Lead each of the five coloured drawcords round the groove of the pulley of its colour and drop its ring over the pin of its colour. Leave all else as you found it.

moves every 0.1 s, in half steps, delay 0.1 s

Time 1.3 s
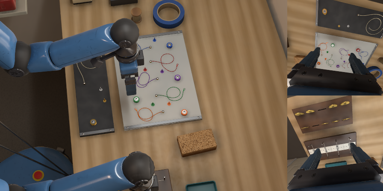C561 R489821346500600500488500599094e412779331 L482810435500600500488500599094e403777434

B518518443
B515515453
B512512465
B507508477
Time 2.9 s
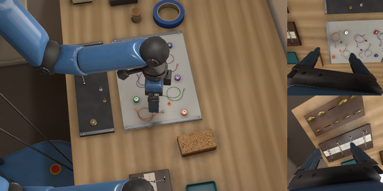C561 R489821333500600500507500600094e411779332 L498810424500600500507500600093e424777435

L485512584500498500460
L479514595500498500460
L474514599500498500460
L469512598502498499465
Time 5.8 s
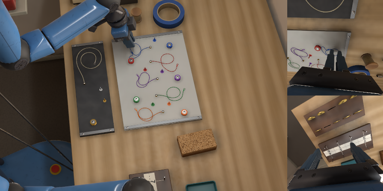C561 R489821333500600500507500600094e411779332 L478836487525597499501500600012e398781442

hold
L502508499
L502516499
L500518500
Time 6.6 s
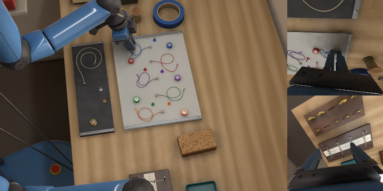C561 R489821333500600500507500600094e411779332 L479840487525597500501500600012e398781442

hold
L500508500500500500500
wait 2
L503504500
L507502503
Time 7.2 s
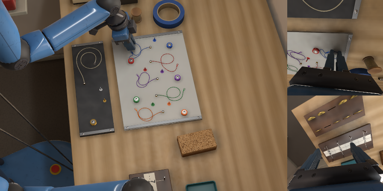C561 R489821333500600500507500600094e411779332 L479840487526597500501500600012e398781442

L513500508
L519500509
L522500511
L522500511
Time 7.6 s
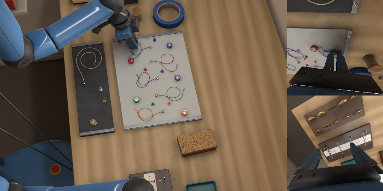C561 R489821333500600500507500600094e411779332 L482840488525597500501500600012e400781443

L520500511
L519500509
L513492505
L508482501500506497500
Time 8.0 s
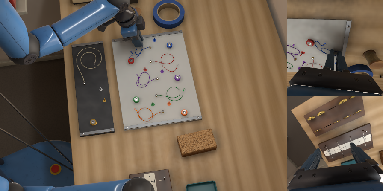C561 R489821333500600500507500600094e411779332 L486840490525597500501500600012e404781446

L496480483499528496500
L484484463499552496500
L479492453499568496500
L479498453498572494500
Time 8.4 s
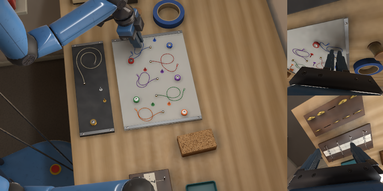C561 R489821333500600500507500600094e411779332 L484836485527596492528500596012e403781445

L484502467497554495500
L492506481499532498500
L497506492500514500500
L499504498
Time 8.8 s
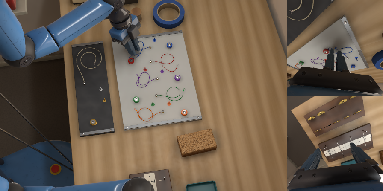C561 R489821333500600500507500600094e411779332 L482837479525595482560499580012e401781444

L500502500
hold
hold
L494504502
L491508504
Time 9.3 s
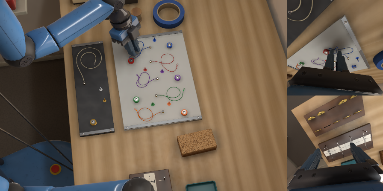C561 R489821333500600500507500600094e411779332 L481837479525595482560500580012e401781444

L492510503
L494510502
L496508501
L498504501
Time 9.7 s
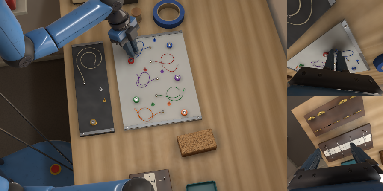C561 R489821333500600500507500600094e411779332 L480840480525595482560500580012e400781444

L500502500
L503502498
L507502495
L508502494
L507502495
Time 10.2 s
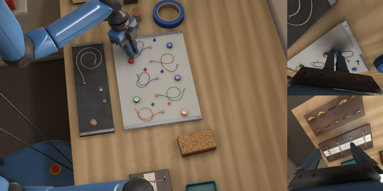C561 R489821333500600500507500600094e411779332 L480840479525595482560500580012e401781444

L505502497
L503502498499500498488
hold
hold
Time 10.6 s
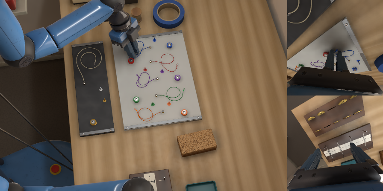C561 R489821333500600500507500600094e411779332 L481840479525595482560500580012e401781444

hold
hold
hold
L500500500
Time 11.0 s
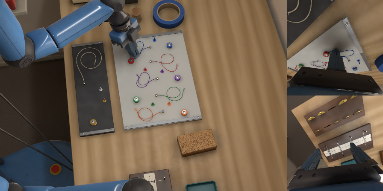C561 R489821333500600500507500600094e411779332 L481840479525595482560500580002e401781444

L500494500
L500488500
L500482500
L500484500
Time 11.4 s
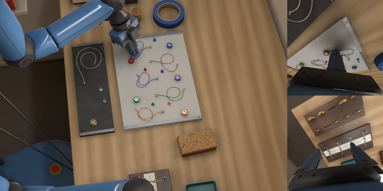C561 R489821333500600500507500600094e411779332 L481838479525595482560500580001e401781444

L500488500
L500494500
L500498500
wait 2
L506484501
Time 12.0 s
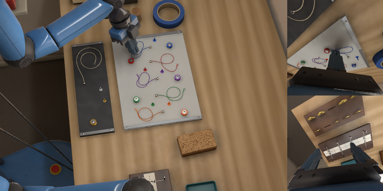C561 R489821333500600500507500600094e411779332 L481836479525595482560500580001e401781444

L512466504
L529452509500498500500
L546448514500496500500
L558462513498496501500
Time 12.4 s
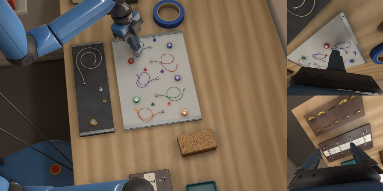C561 R489821333500600500507500600094e411779332 L484830480525595482559500581001e404781446

L566488510498496501500
L573518500500496500500
L578542489502496499500
L576554486502494499500
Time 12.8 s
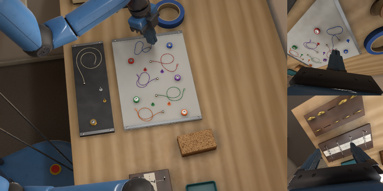C561 R489821333500600500507500600094e411779332 L499827481525595482557501582001e415778452

L568554489
L557536501500496497500
L546518517500494497500
L536506534500494500500
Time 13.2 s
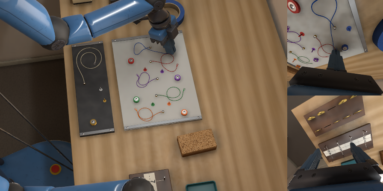C561 R489821333500600500507500600094e411779332 L514837479526595483554500584001e427774455

L525500546500496500500
L507498551500496500500
L488500552502494499500
L472500544
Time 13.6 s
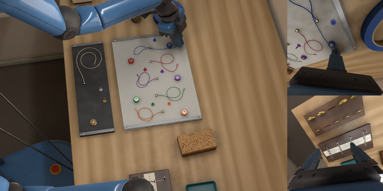C561 R489821333500600500507500600094e411779332 L519838488526595484551501586001e434770461

L457498533500496500500
L451490517500494500500
L451482500
L456482487500498500500
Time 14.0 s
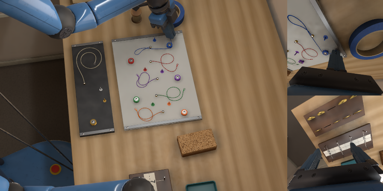C561 R489821333500600500507500600094e411779332 L511837496528595485547500588001e428772461

L463488479
L476494483
L486500488
L493502493
